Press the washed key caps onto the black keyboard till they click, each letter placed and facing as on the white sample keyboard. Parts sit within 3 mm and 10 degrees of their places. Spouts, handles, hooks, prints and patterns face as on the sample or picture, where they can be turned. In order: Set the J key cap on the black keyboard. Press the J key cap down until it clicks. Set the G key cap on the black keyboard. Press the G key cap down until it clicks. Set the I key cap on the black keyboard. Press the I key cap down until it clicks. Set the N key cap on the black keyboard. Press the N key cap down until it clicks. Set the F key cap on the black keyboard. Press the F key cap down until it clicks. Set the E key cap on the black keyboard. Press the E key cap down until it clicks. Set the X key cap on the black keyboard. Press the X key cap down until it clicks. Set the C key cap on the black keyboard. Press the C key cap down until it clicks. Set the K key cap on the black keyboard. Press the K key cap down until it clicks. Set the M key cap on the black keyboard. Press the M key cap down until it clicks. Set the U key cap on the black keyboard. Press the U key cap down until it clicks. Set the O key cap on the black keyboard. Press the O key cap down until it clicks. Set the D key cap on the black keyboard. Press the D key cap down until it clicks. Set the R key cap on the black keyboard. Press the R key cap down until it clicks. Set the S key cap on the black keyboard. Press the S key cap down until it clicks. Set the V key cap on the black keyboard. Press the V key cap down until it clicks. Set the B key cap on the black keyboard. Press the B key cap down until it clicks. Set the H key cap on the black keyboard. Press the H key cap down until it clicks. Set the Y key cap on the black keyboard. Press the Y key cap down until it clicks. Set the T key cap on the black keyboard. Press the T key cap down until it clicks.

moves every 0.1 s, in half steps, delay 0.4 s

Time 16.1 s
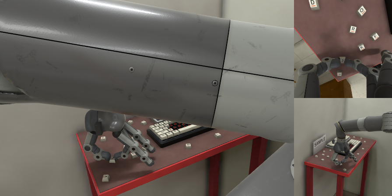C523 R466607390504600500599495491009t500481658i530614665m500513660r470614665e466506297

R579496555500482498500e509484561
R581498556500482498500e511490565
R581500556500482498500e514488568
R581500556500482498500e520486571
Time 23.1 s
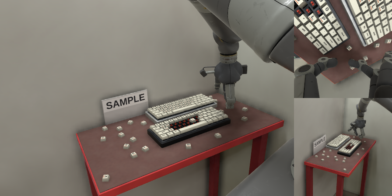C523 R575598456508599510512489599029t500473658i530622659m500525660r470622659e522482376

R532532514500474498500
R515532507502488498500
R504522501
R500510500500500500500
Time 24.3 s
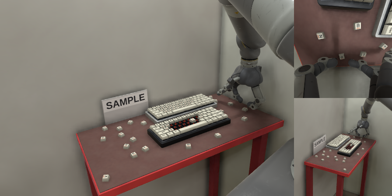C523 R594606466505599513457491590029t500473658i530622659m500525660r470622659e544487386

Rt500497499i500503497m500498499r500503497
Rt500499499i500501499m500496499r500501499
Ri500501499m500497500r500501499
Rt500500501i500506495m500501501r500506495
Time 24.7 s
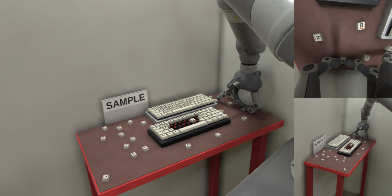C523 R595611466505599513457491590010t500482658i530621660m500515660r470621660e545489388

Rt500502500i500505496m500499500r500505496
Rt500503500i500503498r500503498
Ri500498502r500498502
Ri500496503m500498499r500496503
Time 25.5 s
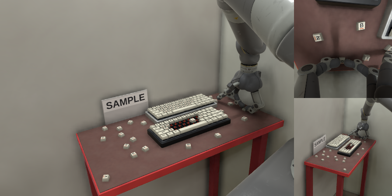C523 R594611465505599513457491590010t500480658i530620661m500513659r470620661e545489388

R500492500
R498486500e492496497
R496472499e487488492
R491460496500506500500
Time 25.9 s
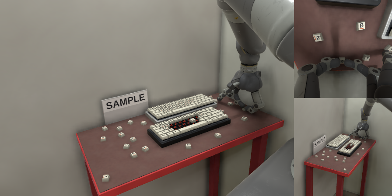C523 R594611466505599513457491590010t500481658i530616664m500513660r470616664e545489388

R474454487500516500500
R457456478500528500500
R436468470500540500500
R423486466498548500500
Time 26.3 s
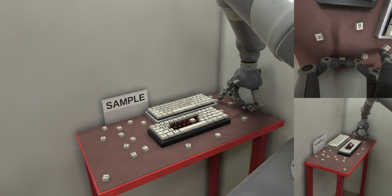C523 R594608465505599513457491590010t500481658i530611667m500513660r470611667e543487387

R417496463498552500500
R417500463498552500500e411514465
R419500463498552500500e413520464
R419502463498552500500e420520461
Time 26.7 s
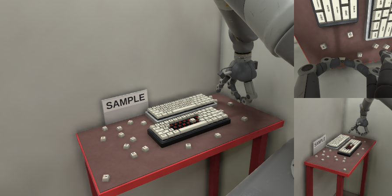C523 R585599461508599512477490597010t500481658i530611667m500513660r470611667e533481380

R419502463500552500500e424522460
R419500463500554500500
R417500463498554500500
R419502463498552500500
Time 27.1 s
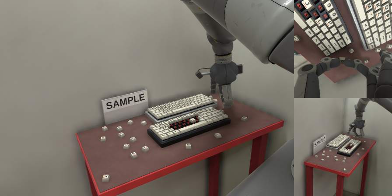C523 R567598453512599508517490598010t500481658i530611667m500513660r470611667e514483372

R420502461498552502500
R421500463500550502500
R429504467500546500500e454528461
R438508470498540500500e461530468
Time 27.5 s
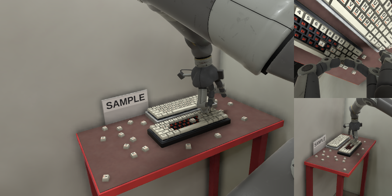C523 R549598444514599503555490583010t500481658i530611667m500513660r470611667e498488363

R457514480498528500500e475524481
R476518489500516502500e487518492
R489514496500508502500
hold
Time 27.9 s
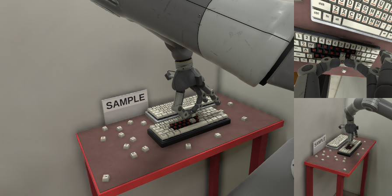C523 R532598436514599497582490556010t500481658i530611667m500513660r470611667e487493353

R500502500
hold
hold
hold
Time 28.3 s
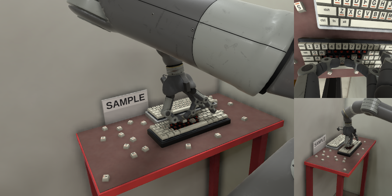C523 R525602433513599495590490543010t500481658i530611667m500513660r470611667e483498350

R504500503500500498500
R505502505503502496500
R503504505
R502508502
R502508500
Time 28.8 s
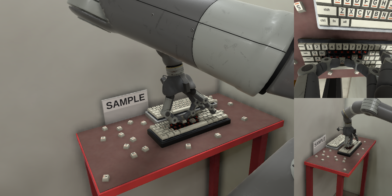C523 R525602433513599495590491543010t500481658i530611667m500513660r470611667e483498351

R500506500
hold
hold
hold
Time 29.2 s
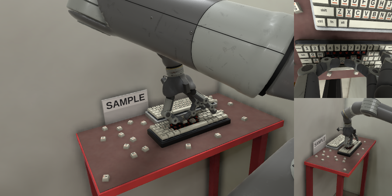C523 R526603434514599496590489542010t500481658i530611667m500513660r470611667e482499351

R500502500t500501500m500499500
Rt500499500m500499500
Rt500498500m500502500
Rt500497500m500503500
Rt500492500i500506496m500511500r500506496
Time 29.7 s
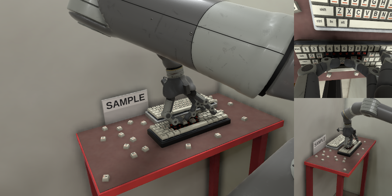C523 R526604434514599496590489542010t500481658i530611667m500513660r470611667e482500351

R500498500t500494500i500510493m500510500r500510493
R500494500500500498500i500510492r500510492
R502490500503500496500t500498500i500507494r500507494
R502492500505500497500i500505496r500504496
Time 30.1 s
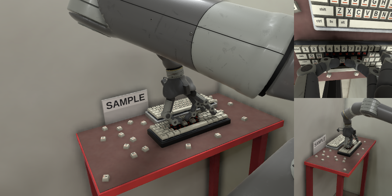C523 R526604434514599496590489542014t500479658i530611667m500515660r470611667e482500351

R502494500505500497500m500501500
R502496500r500502499
hold
hold
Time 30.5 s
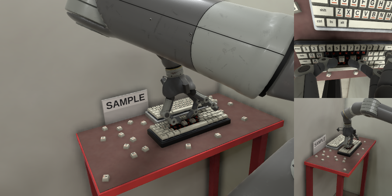C523 R526603434516599497590487542028t500473658i530622659m500524660r470622659e482500350

R515500505
R527500509
R524502511
R515504507
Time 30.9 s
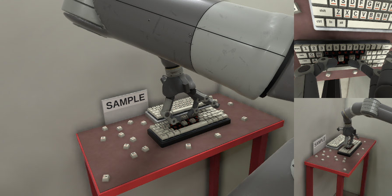C523 R526602434517599499590485542029t500473658i530625657m500525660r470625657e481500349

R508512501
R502520498500500498500
R503528496501500496500
R505538497501500494500
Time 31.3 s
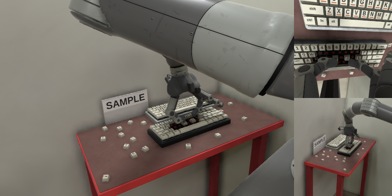C523 R531602436517599499590485542029t500473658i530625657m500525660r470625657e483500351

R504536499
Rt500496506
R508530499501500496500t500494508
Rt500493509
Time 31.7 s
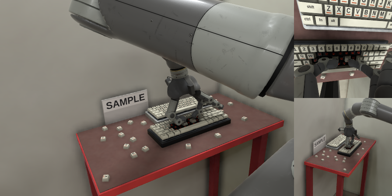C523 R531604436517598499589485542026t500476653i530625657m500525660r470625657e483501352

Rt500493510m500500501
R508526499t500492512
R508506501499500496500t500491513m500500502
R508486503498500500500t500490513m500500501
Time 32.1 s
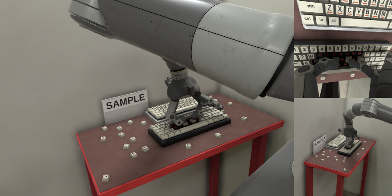C523 R531605435517599500589485542025t500477651i530625657m500525659r470625657e482501352

R509480498t500490510e501492496
R512478490500502498500t500492506m500500499e497490491
R531480473502508502500e502478490
R552484459503514509500t500504495
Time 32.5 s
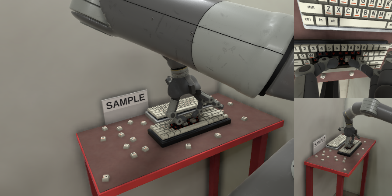C523 R531603436516599499590486542028t500474658i530625657m500525661r470625657e483500352

R564492449504516511500t500506493
R567500447504516511500t500506493
R560514452503514509500
R550524460503512507500e516494515
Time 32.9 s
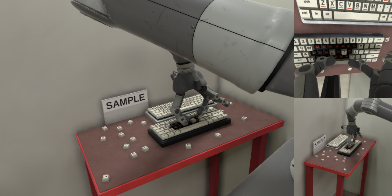C523 R536599432514599499592488538036t500466665i530625657m500525660r470625657e484496351

R531532475501508504500
R514534488502504502500
R505524497
R502510498
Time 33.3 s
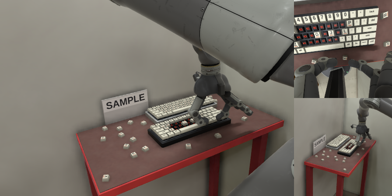C523 R550600421506600501596494528029t500473658i530625657m500525660r470625657e489488352

hold
hold
hold
R500516500t500506500m500492500
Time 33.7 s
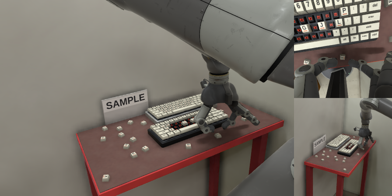C523 R553606419504600501597496525029t500473658i530625657m500525660r470625657e490490355

R500528500t500510500m500488500
R500526500t500510500
R500514500t500508500m500495500
R500506500t500498499m500499499
Rt500498499i500497503m500497499r500497503
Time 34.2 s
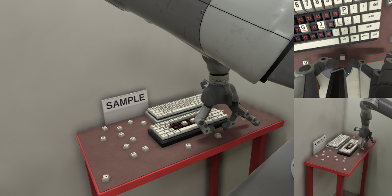C523 R553608418504600501597496525027t500474658i530625657m500524660r470625657e490491356

Rt500499499i500495504m500496499r500495505
Ri500494505r500494505
Ri500495504m500497499r500495504
R500500500t500502499i500494504m500497499
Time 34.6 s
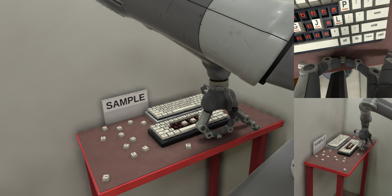C523 R553611418504600501597496525010t500482658i530625657m500515660r470625657e490493357

Ri500495504r500501499
Ri500495503r500502498
Ri500496503
R500498500
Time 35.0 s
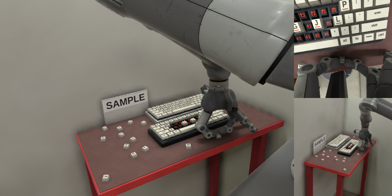C523 R553611418504600501597496525009t500480658i530619662m500513660r470616664e490493357

R500496500
R500492500
R500486500
R497470504500504500500
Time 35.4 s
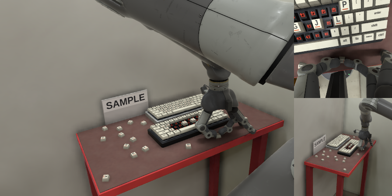C523 R553611418504600501597496525009t500480658i530612667m500513660r470612667e490493357

R494454509500512500500
R486452520498530500500e486504485
R479460529498548498500
R471476537498560498500
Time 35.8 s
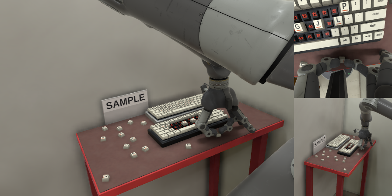C523 R553610418504600501597496525009t500480658i530611668m500513660r470611668e490491356

R470488541500568500500
R469496545500570500500
R467500545500570500500
R468502543500572498500
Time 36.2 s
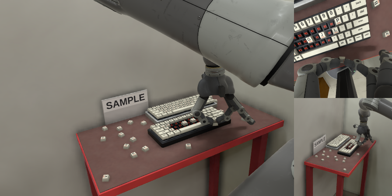C523 R550600422505600500600495503009t500480658i530611668m500513660r470611668e488492353

R470502543500570498500e494558519
R470504539500564500500e500550520
R473508534500554502500e505540519
R483512525500540500500e505536517
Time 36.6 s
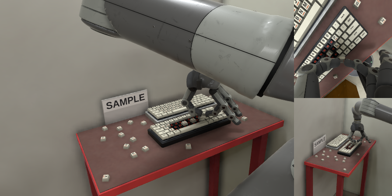C523 R543598432505600497588494452009t500480658i530611668m500513660r470611668e485503356

R489518516500526500500
R495514507502512502500
R500506502
R500502500500500500500
